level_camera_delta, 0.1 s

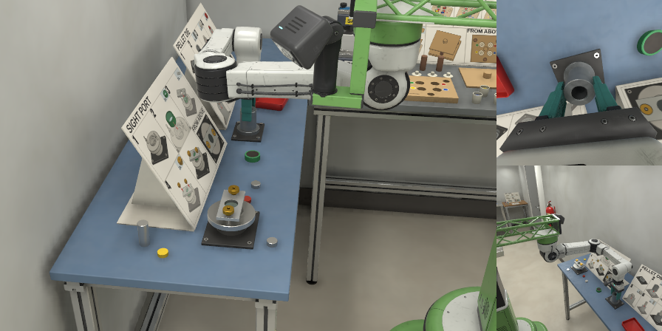R 4 817 1634, 0 100 0, -19 0 -98, 49. Base. Camera 886, 0 52 85, 100 0 0

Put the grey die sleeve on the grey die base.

R500500500500500500517 B500500500
